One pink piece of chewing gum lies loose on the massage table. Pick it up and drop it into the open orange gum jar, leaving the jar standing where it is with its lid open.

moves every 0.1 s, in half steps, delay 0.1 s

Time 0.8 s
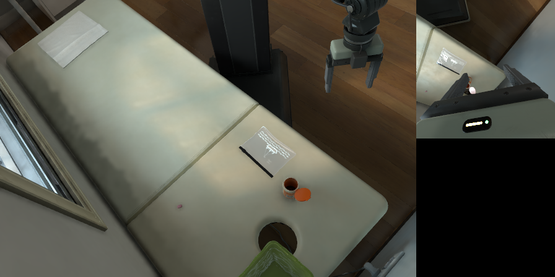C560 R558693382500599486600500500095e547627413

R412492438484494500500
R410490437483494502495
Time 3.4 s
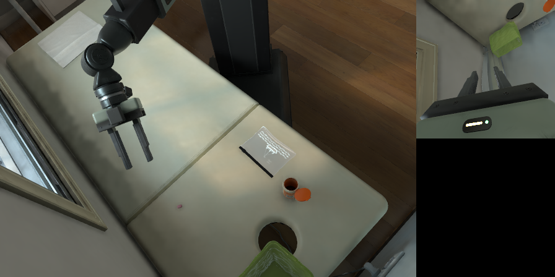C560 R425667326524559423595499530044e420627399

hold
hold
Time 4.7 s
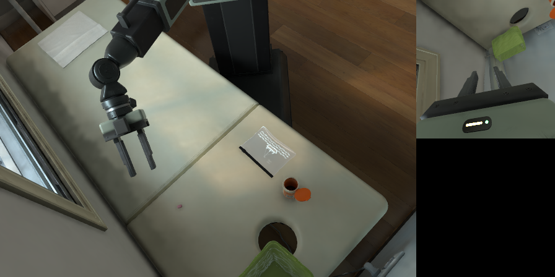C560 R423679326524559423595500530044e418640399

R500546500e500542500
R500548500e500542498
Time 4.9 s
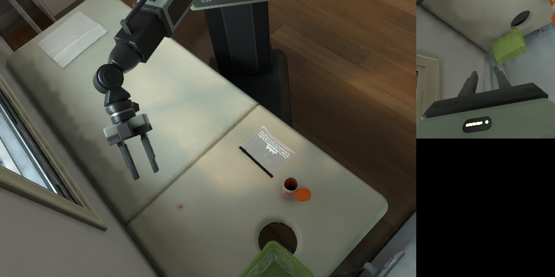C560 R423686326524559423595500530044e419645399

R500548500e500542500
R500548500e500542500
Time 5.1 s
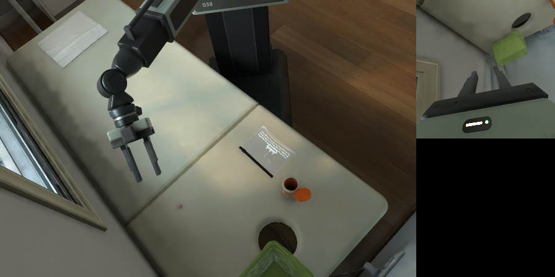C560 R423691326524559423595500530044e419650399

R500546500e500542500
R500548500e500544500
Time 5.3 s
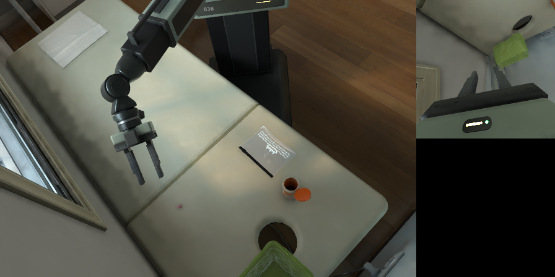C560 R423696326524559423595500530044e419655399

R500548500e500542500
R500548500e500542500
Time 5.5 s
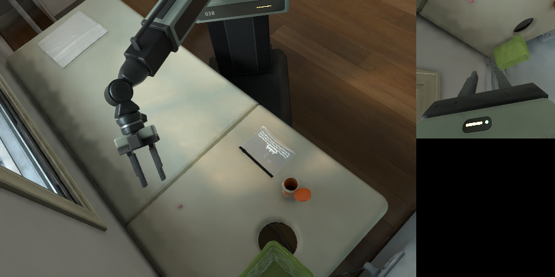C560 R423701326524559423595500530044e419660399

R500548500e500544500
R500548500e500542500
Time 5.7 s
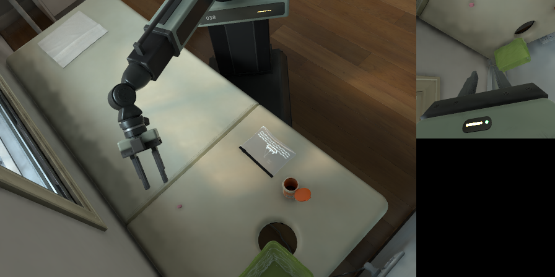C560 R423706326524559423595500530044e419665399

R500548500e500542500
R500548500e500542500
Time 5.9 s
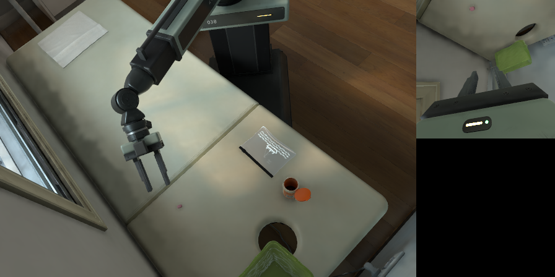C560 R423711326524559423595500530044e419670399

R500546500e500542500
R500548500e500544500
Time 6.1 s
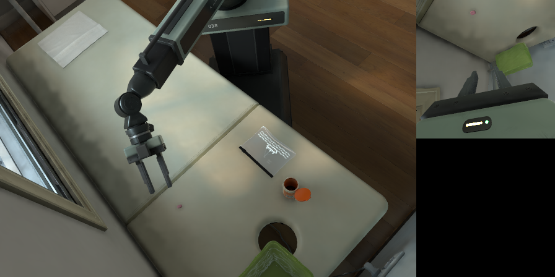C560 R423715326524559423595500530044e419675399

R500550500e500544500
R500548500e500542500
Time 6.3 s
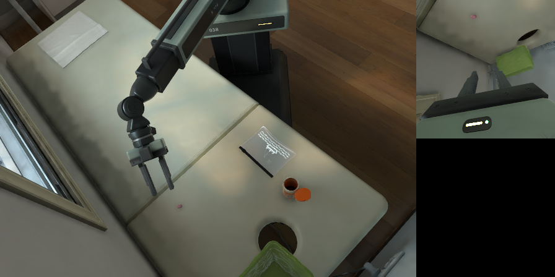C560 R423721326524559423595500530044e418680399

R500546502e500542500
R500546502e500542500
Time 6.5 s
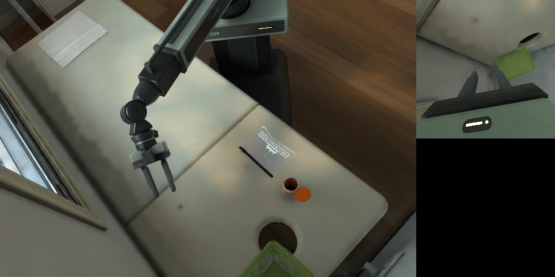C560 R423726326524559423595500530044e419685399

R500546500e500542498
R500546500e499542498
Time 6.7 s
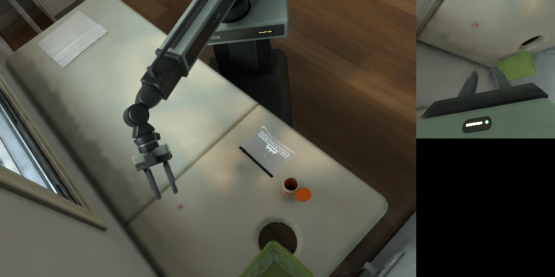C560 R423730326524559423595500530044e419690399

R500544500e500542500
R500536500e499542504
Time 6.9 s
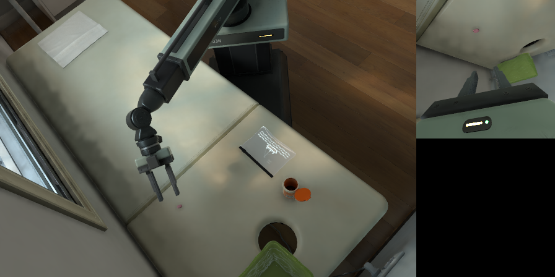C560 R423735326524559423595500530044e418695399

R500528500e500532502
R500518500e500520502
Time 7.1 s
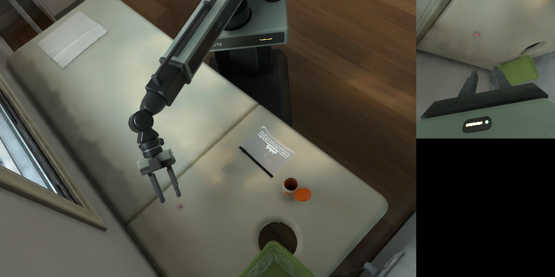C560 R423739326524558422595500530044e418699400

R500508500e500510500
hold
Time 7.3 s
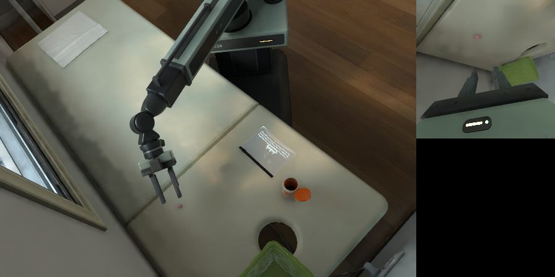C560 R423741326524558422595500530044e418702400

hold
R500504500e500506500
R500518500e500520500
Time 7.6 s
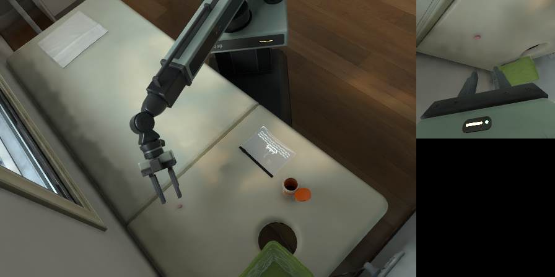C560 R423741326524558422595500530044e418702400

R500534500e500534500
R500544500e500542500
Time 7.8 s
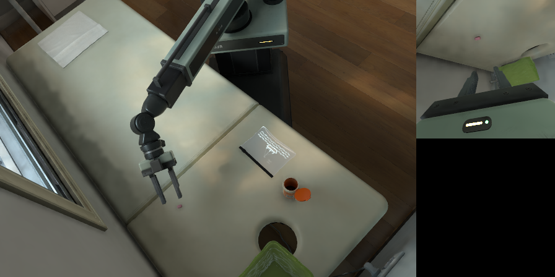C560 R423742326524558422595500530044e418704400

R500540500e500542500
R500528500e500530500
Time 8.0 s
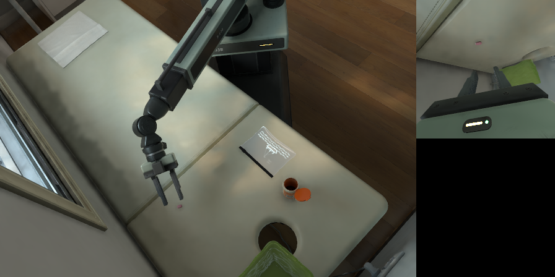C560 R423747326524558422595500530044e418708400

Re500514500
R500502500
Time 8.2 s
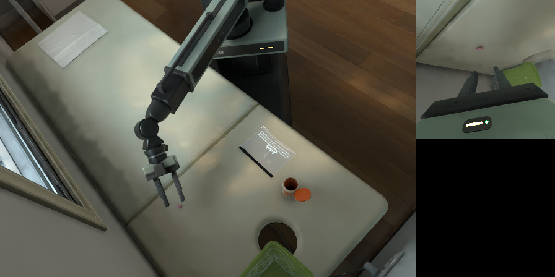C560 R423751326524558422595500530044e418712400

hold
R500504500e500506500
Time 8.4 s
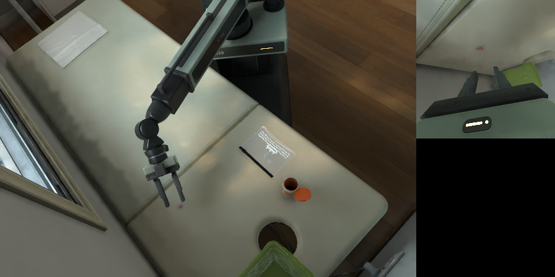C560 R423751326524558422595500530044e418712400

R500506500e500510502
R500508500e500510502
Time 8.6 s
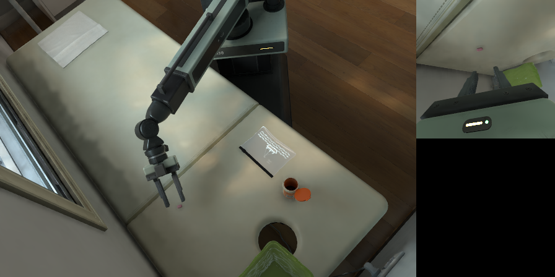C560 R423751326524558422595500530044e418712400

R500508500e500510500
R500508500e500510500
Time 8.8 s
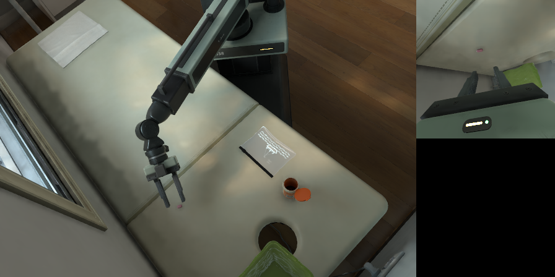C560 R423752326524558422595500530044e418713400

R500508500e500510500
R500508500e500510500
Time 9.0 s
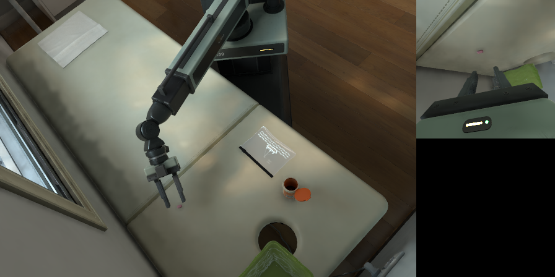C560 R423753326524558422595500530044e418714400

R500508500e500510500
R500508500e500510500
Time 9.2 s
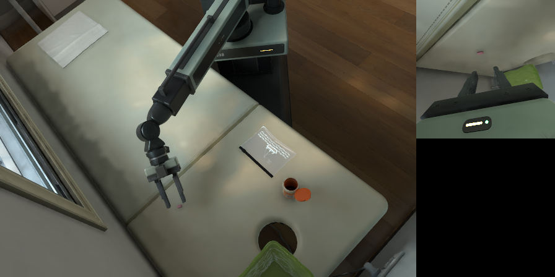C560 R423754326524558422595500530044e418715400

R500508500e500510500
R500506500e500508500
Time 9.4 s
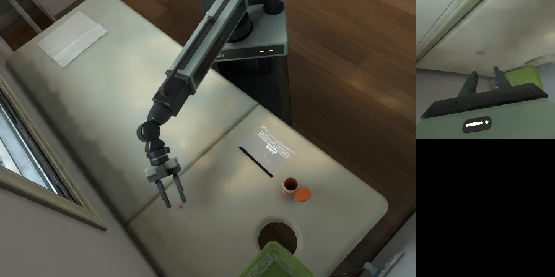C560 R423755326524558422595500530044e418716400

R500504500e500506500
R500504500e500504500
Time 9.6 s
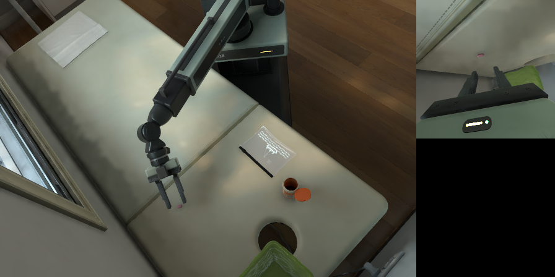C560 R423756326524558422595500530044e418717400

Re500504500
hold
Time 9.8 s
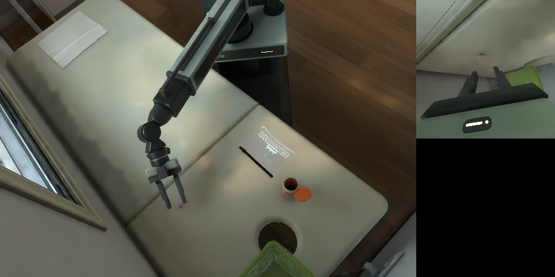C560 R423756326524558422595500530044e418717400

hold
R497518503510500502482
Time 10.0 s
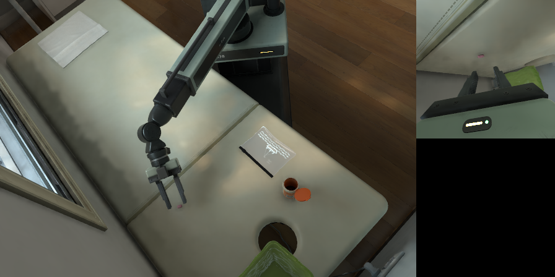C560 R423756326524558422595500530044e418718400

R494536507519500505500
R497538503519500505500
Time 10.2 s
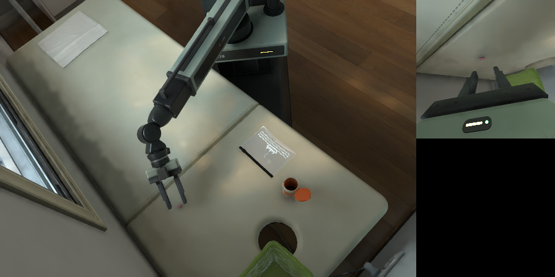C560 R422759326523562425595500530044e418718399

R500532500517500504500
R500524500514500503500
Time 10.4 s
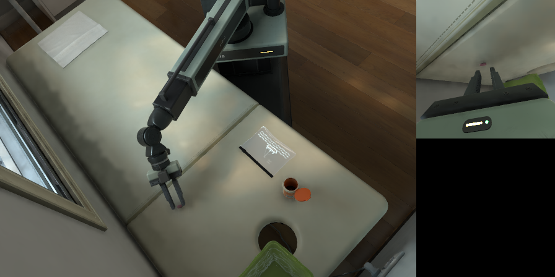C560 R422763327522568430595500530026e418718396

R498518501509500504500
hold
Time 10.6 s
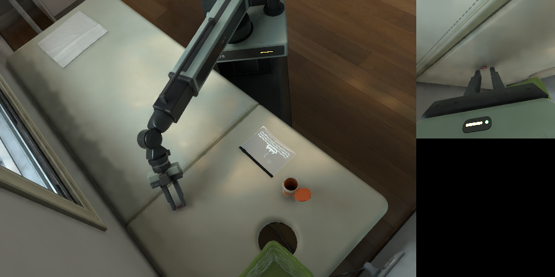C560 R422765327521571433595499530026e419718394

R500504500502500500500
hold
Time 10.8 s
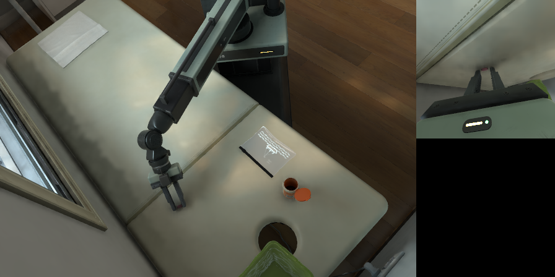C560 R422766327521572434595500530026e419718393

hold
R500500500500500500497
R500500500500500500496
hold
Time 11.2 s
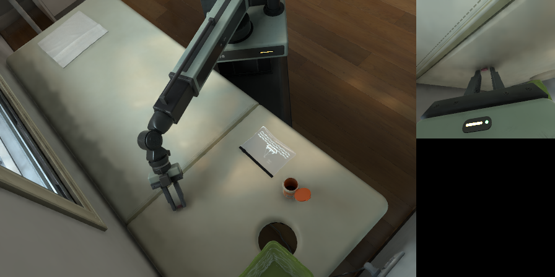C560 R422766327521573434595500530026e419718393

hold
R500498500498500500497
